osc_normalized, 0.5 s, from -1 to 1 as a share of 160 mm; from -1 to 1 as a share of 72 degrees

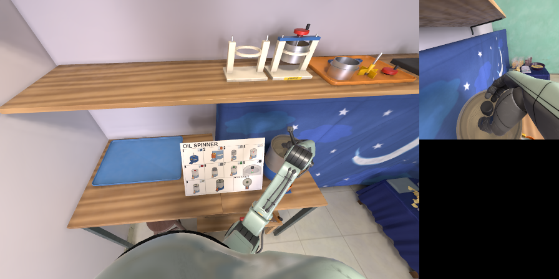R 332 -640 1048, 66 -28 -70, -42 -91 -3, 49, tips 19 23 149, 31 89 150, 8 92 149, -13 49 75. Base. Head -30 47. Camera 99 -40 1628, 59 -34 -73, -50 -86 0

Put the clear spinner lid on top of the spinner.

[-0.053, 0.026, 0.088, 0.000, 0.000, 0.000, -0.13, -0.001, -0.049, 0.000, 0.000, 0.050, 0.000, 0.002, 0.053, -0.002, 0.000, 0.003, 0.016, 0.000, 0.000, 0.000, 0.000, 0.000]
